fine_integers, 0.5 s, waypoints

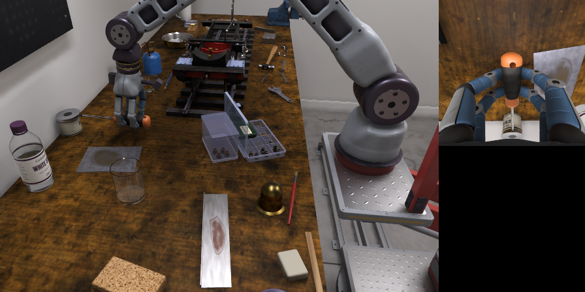R 945 13 58, 9 0 -100, -1 100 0, 25, tips 18 -21 146, 18 20 145, -18 18 145, -18 -19 146. Camera 596 816 550, 10 -82 -57, -99 -12 0
94525,1338,5771,-131,30523,11,2483,1831,-2067,14553,1842,2016,14547,-1842,1787,14514,-1842,-1863,14570

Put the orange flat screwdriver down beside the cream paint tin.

94962,1420,7493,-144,31608,-26,986,1823,1790,12236,1842,-3106,10857,-1842,-3131,10923,-1842,3193,10733
